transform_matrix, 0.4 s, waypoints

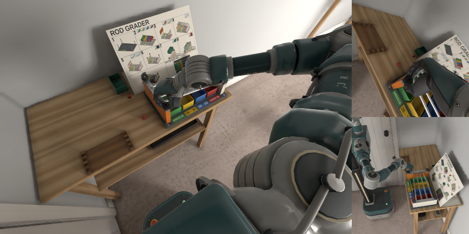R 433 -196 136, 0 0 -100, 86 52 0, 21, tips 15 29 124, 24 66 125, 6 65 125, -9 40 61, -21 40 55. Base. Head -32 59. Camera 110 -42 630, 44 -27 -85, -53 -85 0
matrix: -0.516 0.857 -0.001 0.433 0.857 0.516 0.001 -0.196 0.001 0.000 -1.000 0.136; gripper: 0.021; thumb: 0.015 0.029 0.124; index: 0.024 0.066 0.125; middle: 0.006 0.065 0.125; ring: -0.009 0.040 0.061; little: -0.021 0.040 0.055
base: 0.000 0.000 0.000
head: -0.559 1.022

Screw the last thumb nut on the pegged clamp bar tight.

matrix: 0.113 0.994 -0.002 0.433 0.994 -0.113 0.004 -0.195 0.004 -0.002 -1.000 0.136; gripper: 0.006; thumb: 0.017 0.047 0.118; index: 0.023 0.056 0.123; middle: 0.006 0.056 0.122; ring: -0.009 0.040 0.058; little: -0.021 0.040 0.053
